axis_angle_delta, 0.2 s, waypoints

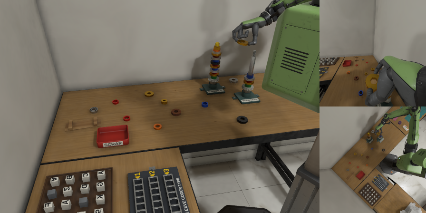R 449 -296 297, -15 55 -82, 84 51 18, 29, tips 16 17 111, 16 76 112, 6 45 63, -11 43 55. Base. Camera -195 674 704, 66 -50 -56, -62 -79 -2

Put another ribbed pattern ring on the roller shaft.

position: -1.5 -2.5 0.1; rotation: -0.29 0.47 0.84 9.5; gripper: 1.4; thumb: 0.0 0.8 -0.1; index: 0.1 -0.7 -0.2; middle: 0.0 0.0 0.0; ring: 0.0 0.0 0.0
base: 0.0 0.0 0.0
